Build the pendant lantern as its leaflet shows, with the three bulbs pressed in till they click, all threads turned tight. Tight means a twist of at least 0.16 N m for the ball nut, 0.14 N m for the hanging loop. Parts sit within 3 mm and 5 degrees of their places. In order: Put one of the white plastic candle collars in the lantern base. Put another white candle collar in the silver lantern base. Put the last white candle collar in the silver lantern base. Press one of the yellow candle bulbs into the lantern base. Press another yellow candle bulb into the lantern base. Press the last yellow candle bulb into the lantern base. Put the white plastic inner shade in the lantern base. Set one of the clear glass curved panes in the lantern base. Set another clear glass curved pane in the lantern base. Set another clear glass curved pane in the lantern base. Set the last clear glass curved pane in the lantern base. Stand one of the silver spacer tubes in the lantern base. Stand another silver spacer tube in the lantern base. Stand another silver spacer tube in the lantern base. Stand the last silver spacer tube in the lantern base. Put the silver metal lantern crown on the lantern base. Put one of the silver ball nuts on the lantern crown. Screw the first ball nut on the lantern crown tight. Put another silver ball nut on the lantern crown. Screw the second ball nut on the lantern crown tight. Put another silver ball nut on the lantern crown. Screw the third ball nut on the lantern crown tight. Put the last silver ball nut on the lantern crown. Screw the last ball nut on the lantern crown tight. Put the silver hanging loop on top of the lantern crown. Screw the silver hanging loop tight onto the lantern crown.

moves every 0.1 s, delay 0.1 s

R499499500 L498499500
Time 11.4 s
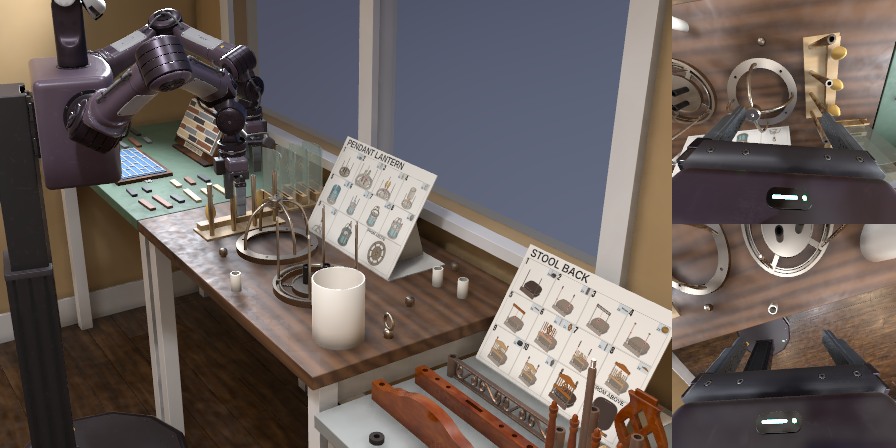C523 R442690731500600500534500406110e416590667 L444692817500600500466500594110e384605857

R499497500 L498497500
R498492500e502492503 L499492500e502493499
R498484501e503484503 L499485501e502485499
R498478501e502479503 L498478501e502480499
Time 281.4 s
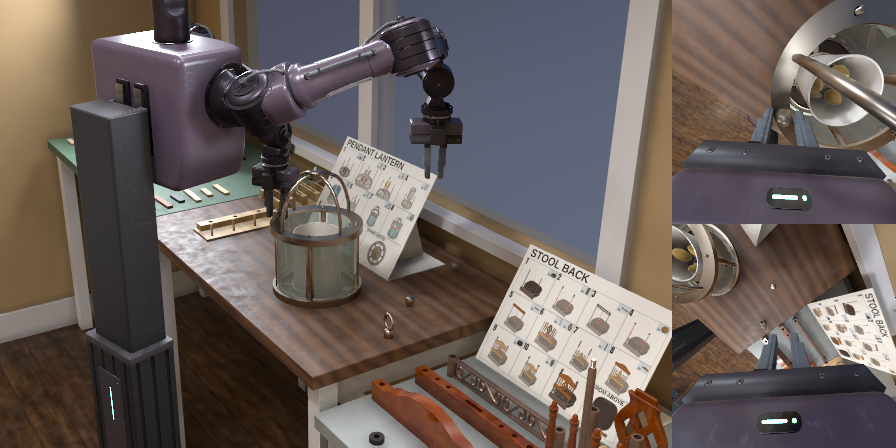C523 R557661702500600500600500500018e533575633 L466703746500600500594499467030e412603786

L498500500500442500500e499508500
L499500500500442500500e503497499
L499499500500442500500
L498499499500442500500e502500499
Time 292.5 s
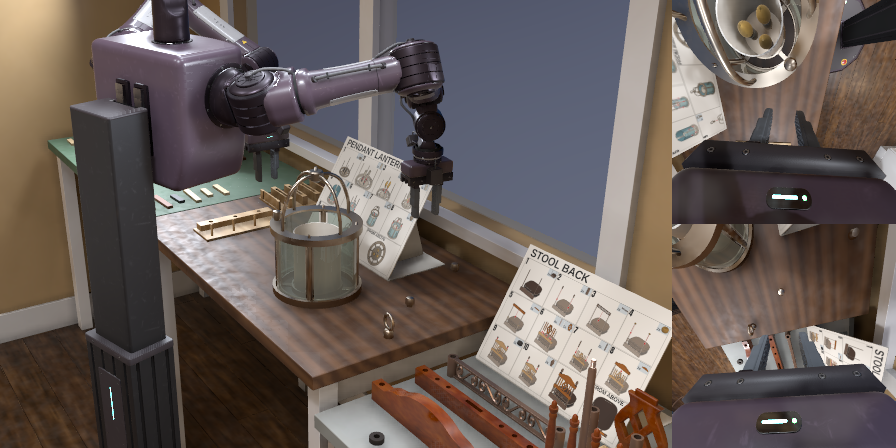C523 R553692709500600500588500548042e538592644 L456681766500600500422500438032e391575787

R492547509500477499500e501528522 L477481546500462500500e465501503
R492547509501477499500 L477481546500462501500
R493547509501477500500 L477480545500462501500
R494547510501478500500e495530525 L477480546501463500500
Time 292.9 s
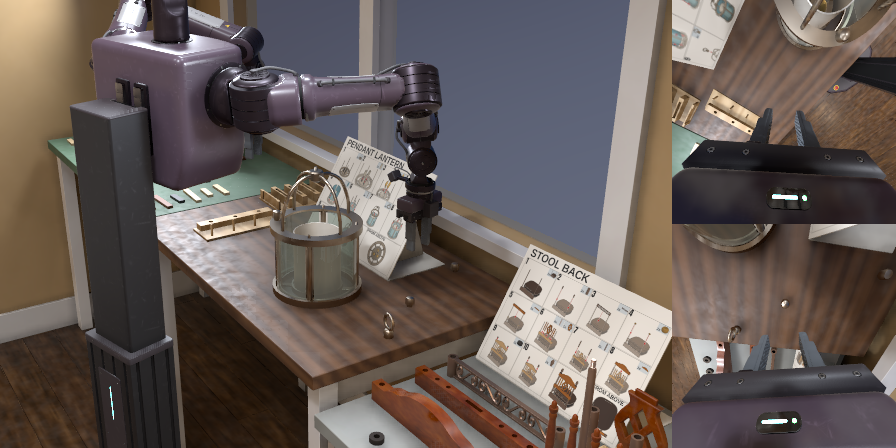C523 R550714713500600500565500576042e538603654 L447672787500600499470499405032e375576788

R493547509501480500500e493531524 L477481546501463500500
R494545507500482499500e491529525 L478481545500463501500e489497497
R496535505500486499500 L481483538500468501500e495496497
R497523503501491500500 L485487529501475500500e498498499
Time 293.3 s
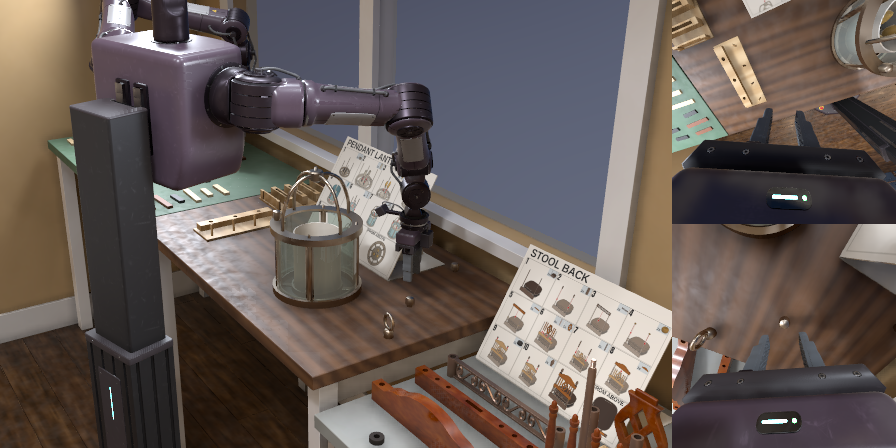C523 R548732717500600500542500591042e536613662 L438665805500600499520499402032e368576787

R499511501501496500500e495512504 L491492515501486500500
Re498510500
hold
hold
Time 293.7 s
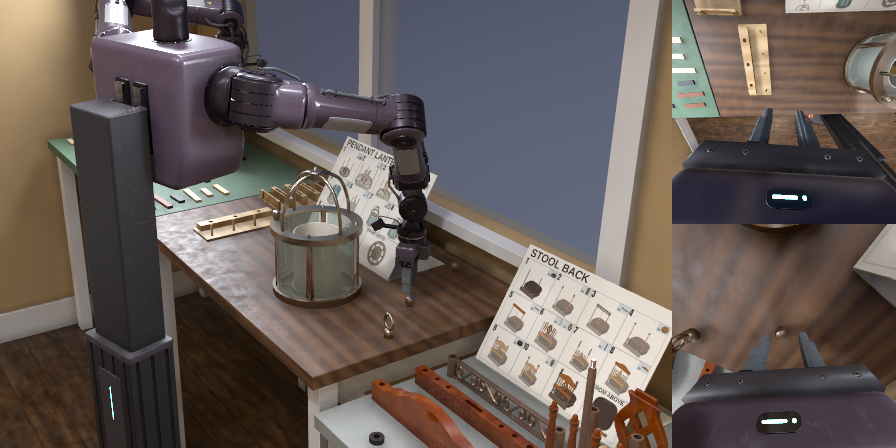C523 R547739718500600500534500594042e534618664 L434662814501600499543499410032e366575786

hold
hold
hold
hold
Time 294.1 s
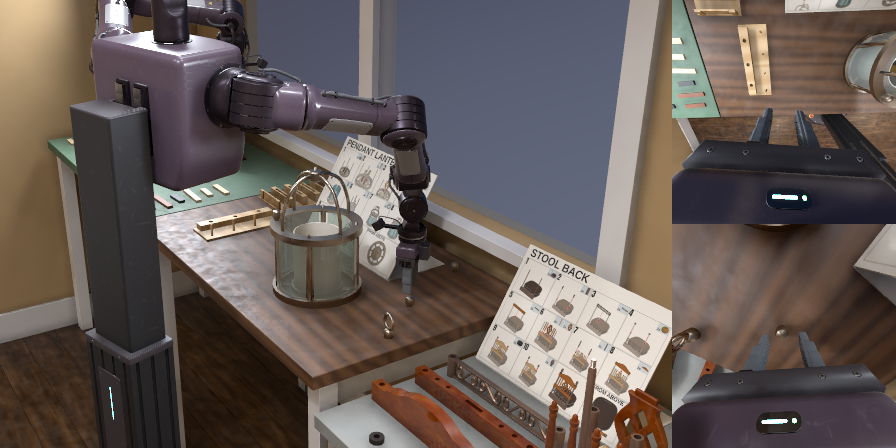C523 R547739718500600500534500594042e534619664 L434662814500600500543500410032e367575786

hold
hold
L500499498
L501499498
hold
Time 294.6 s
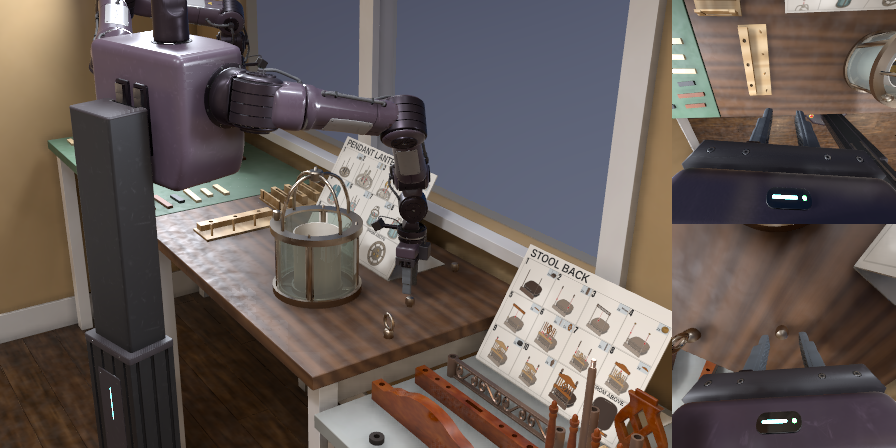C523 R547739718500600500534500594042e534619664 L434661814500600500543500410032e367575786

hold
hold
R500509497
R500519495
R500522495
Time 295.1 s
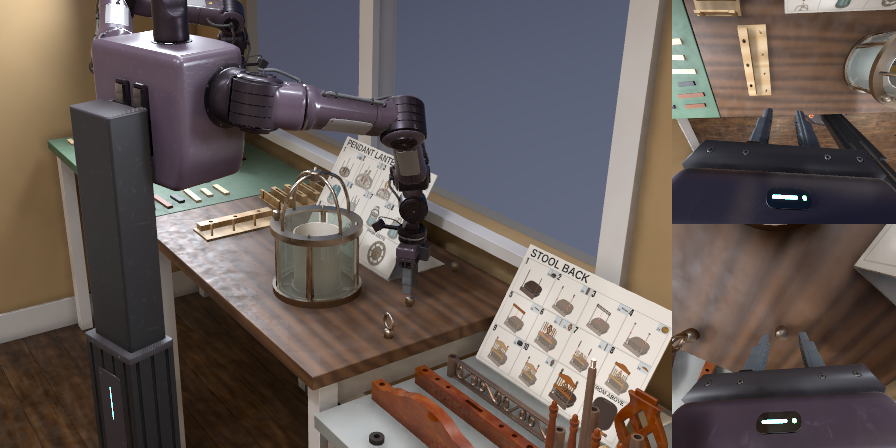C523 R547742717500600500534500594042e533621665 L435661814500600500543500410032e367575786

R500519498
R499510499
R500502499
R500499499
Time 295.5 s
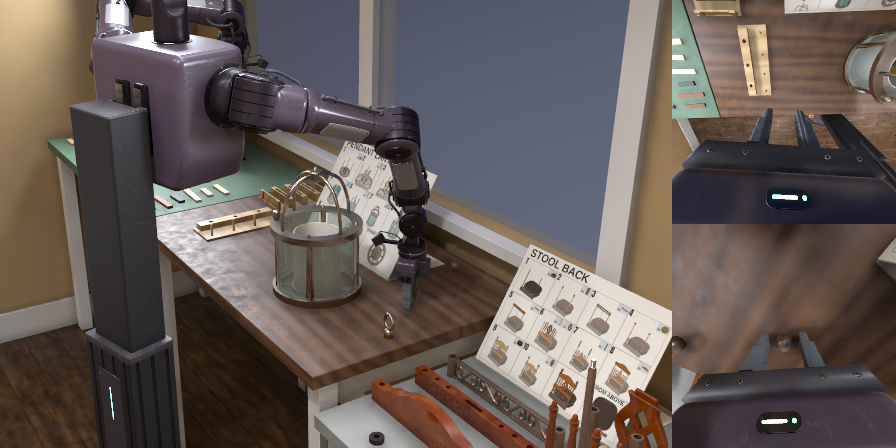C523 R547749717500600500534500594042e531625666 L435662814500600500543500410032e367575786

R499499499500500499460
R499499499500500499460
R500499499500500500460
hold
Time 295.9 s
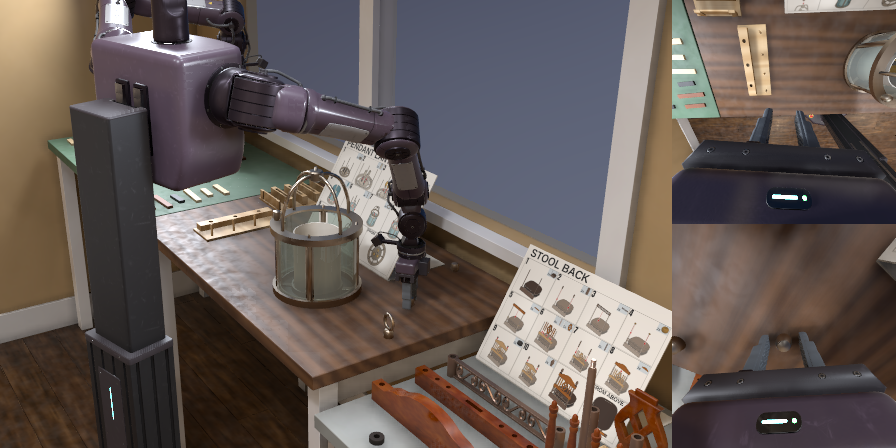C523 R547749717501600500534500594042e531625666 L435661814500600500543500410032e367575786

R499499499500500500466
hold
hold
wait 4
R495485495501494500500
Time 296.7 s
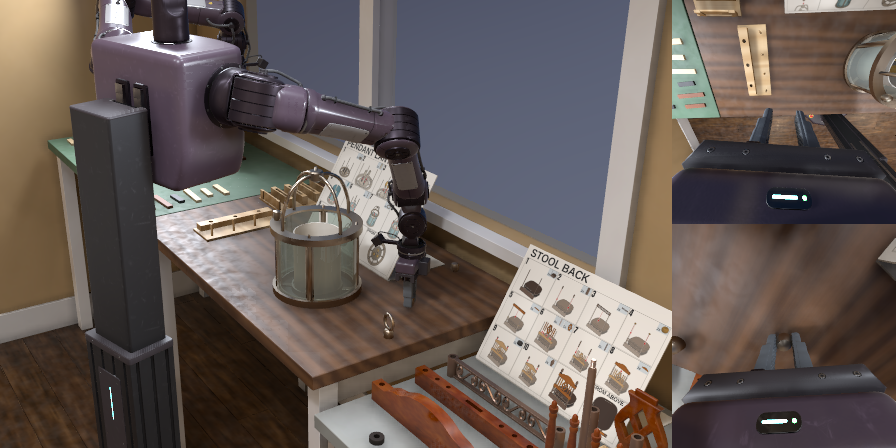C523 R547749717501600500534500594021e531625666 L435662814500600500543500410032e367575786

R490470492501487500500
R483462487500478500500
R475460484499469500500e510478475
R470460484499463500500e508482474
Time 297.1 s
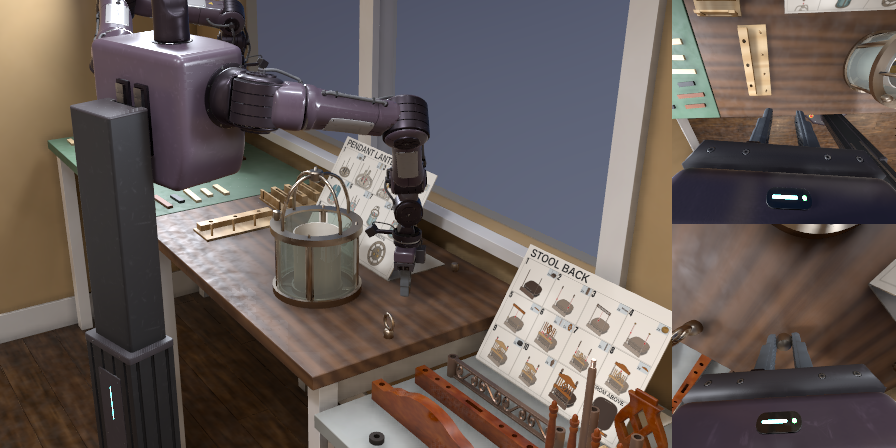C523 R543738714501600501515499599021e536616660 L435662814500600500543500410032e367575786

R468461485500459501500
R467463487500457501500e504481482
R467463490499456500500e502485488
R466463492499456500500e501483496
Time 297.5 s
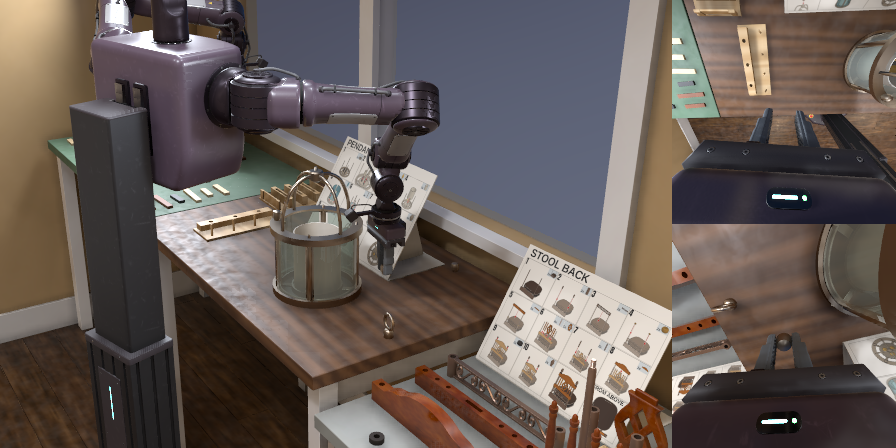C523 R529721708500600501455499589021e539607648 L435661814500600500543500410032e367575786

R466465495500456500500e500478500
R466468499500456501500
R466472502499457501500
R466476504499457500500
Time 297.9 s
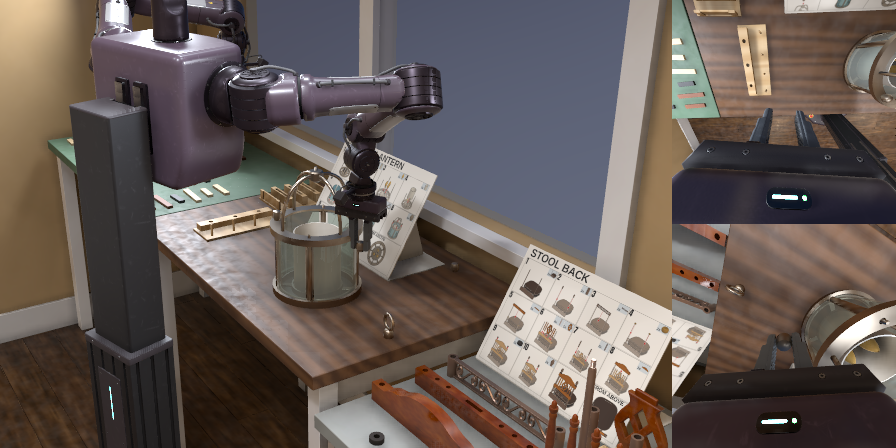C523 R513704707500600501406499533021e539596648 L435661814500600500543500410032e367575786

R466479507500457500500
R466481510500457500500e494484526
R467484512500457500500e491485531
R468491514500459500500e489490534
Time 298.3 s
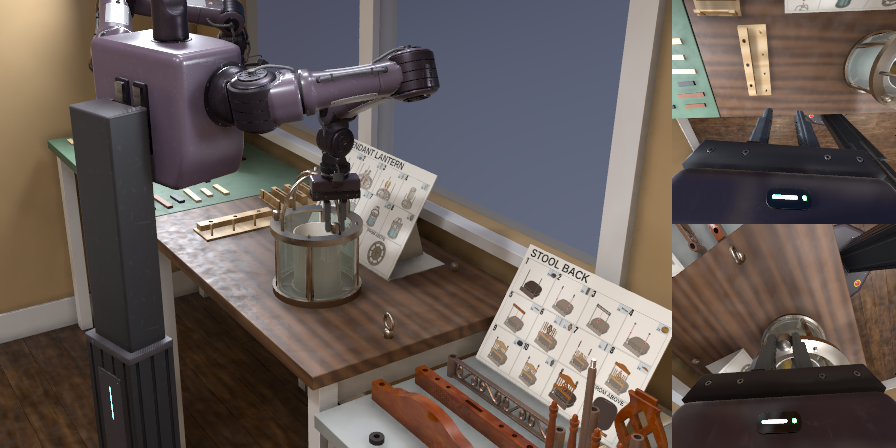C523 R500696710500600500403500475021e537591656 L435662814500600500543500410032e367575786

R471498514500463501500e488495533
R479508511500473501500
R487514506501483500500
R495510502501492500500
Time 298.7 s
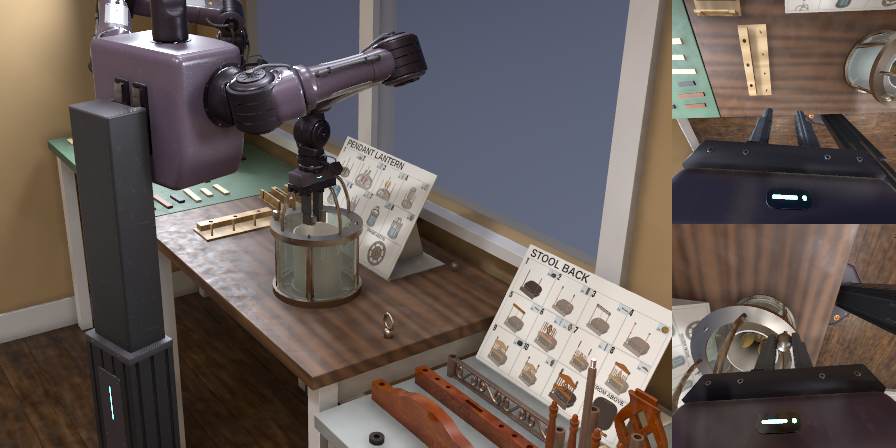C523 R487695716499600499431499428021e532589670 L434662814500600500543500410032e367575786

R499503499
hold
hold
hold
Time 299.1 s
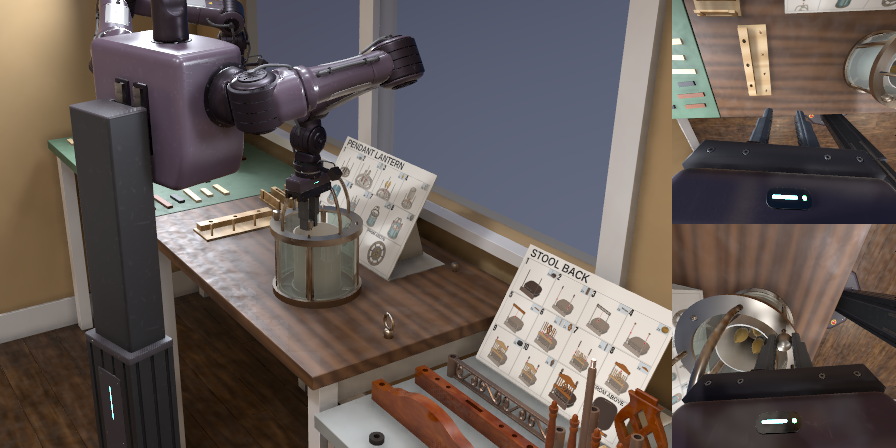C523 R486698717499600500436500423021e531591672 L435661814500600500543500410032e367575786

hold
hold
hold
hold
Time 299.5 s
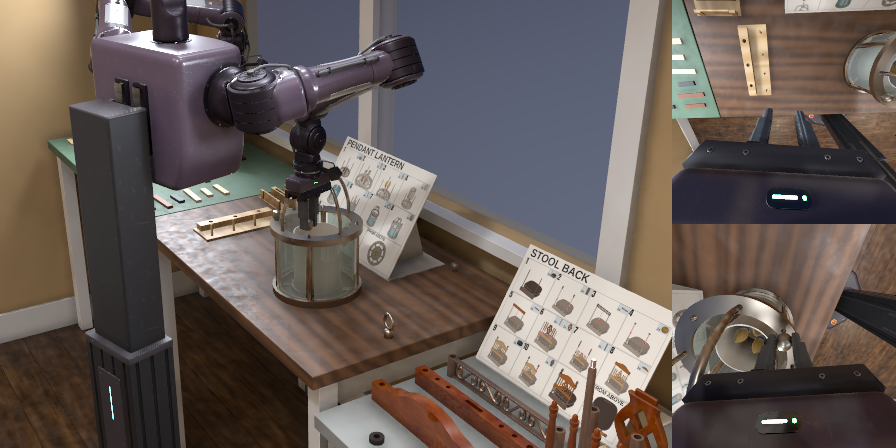C523 R486698717499600500436500423021e531591672 L434662814500600500543499410032e367575786

hold
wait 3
R500500498500487500500
R500501498500473500500
R500502499500465500500
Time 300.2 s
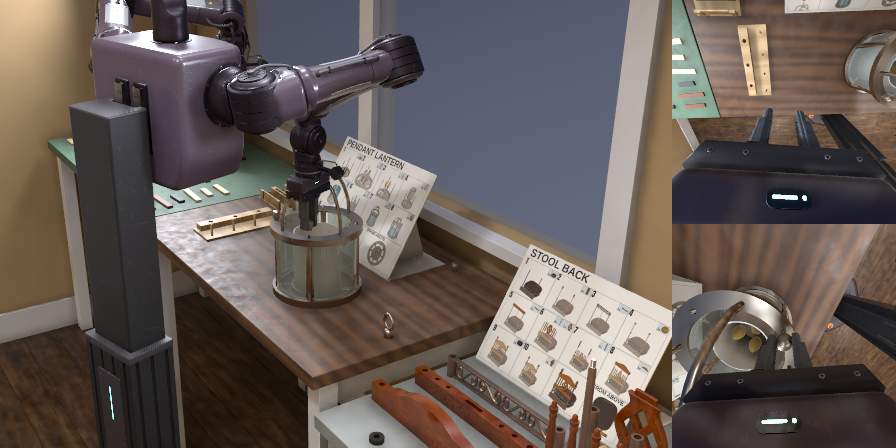C523 R486698717500600500447500415021e531590672 L434662814500600500543500410032e367575786

R500502499500459500500
R500502498500457500500e495490506
R500502498501457500500
R500503498500458500500
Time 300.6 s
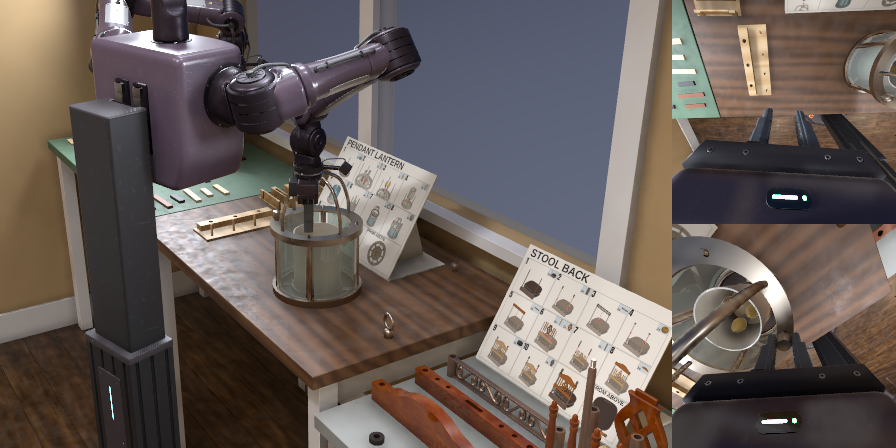C523 R486699717500600500515500401021e529586675 L434662814500600500543500410032e367575786

R500503498500461500500
R500503499500471500500
R500503498500481500500
R500504499500490500500
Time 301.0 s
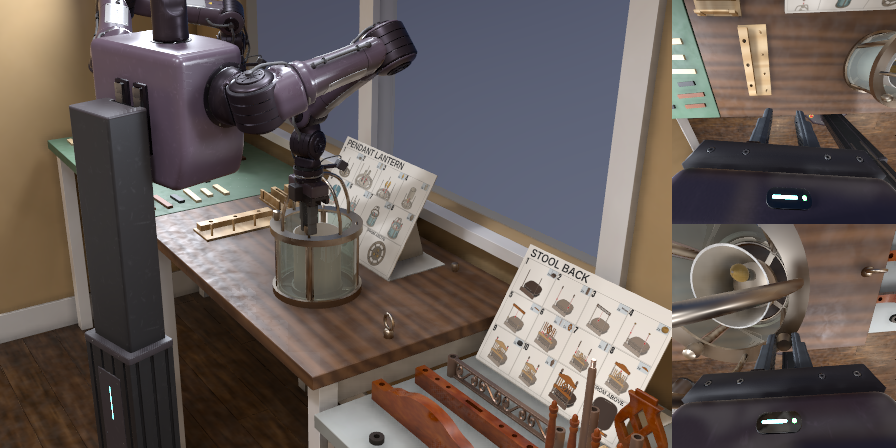C523 R486701717500600499555500417021e527584677 L434662814500600500543500410032e367575786

R501505499
R500504498
hold
hold
R500501498501525501500
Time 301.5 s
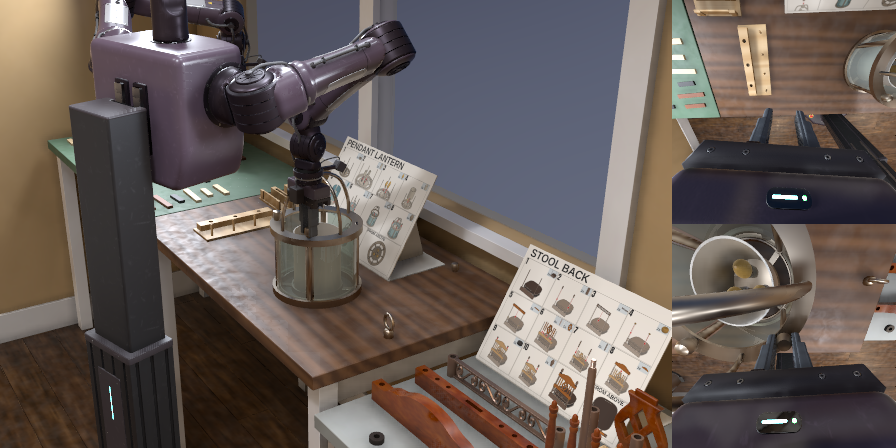C523 R486702717500600499560499420021e527585678 L434662814500600500543500410032e367575786

R500501499501550501500
R500501499500558500500e506514495
R500501499500559500500
R500501499501559500500
